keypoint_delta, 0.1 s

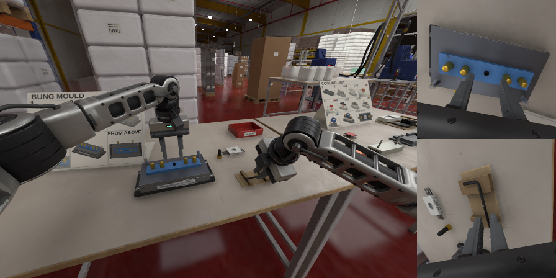R 161 314 383, -14 87 48, 23 50 -83, 12. L -117 269 427, 0 100 0, -96 0 -27, 40. Base. Head -5 27. Camera 1220, 0 45 89, 100 0 0

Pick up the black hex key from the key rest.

R500502501499500501499501501 L500500500 B500500500 E500500
